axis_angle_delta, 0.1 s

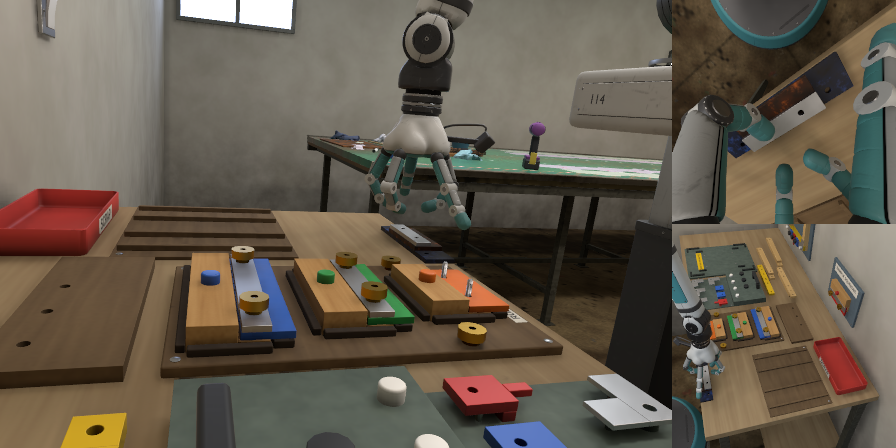R 370 -169 45, 0 0 -100, 100 2 0, 39, tips 0 -28 132, 108 -35 134, 16 22 132, -16 22 132, -113 -37 129. Base. Camera 672 543 195, -24 -94 -23, -97 23 8

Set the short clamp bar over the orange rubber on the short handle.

position: -0.1 0.0 -1.0; rotation: -0.91 0.18 -0.37 0.1; gripper: 3.9; thumb: 0.0 0.0 0.0; index: 0.4 -0.1 -0.4; middle: 0.0 0.0 0.0; ring: 0.0 0.0 0.0; little: 0.0 0.0 0.0
base: 0.0 0.0 0.0
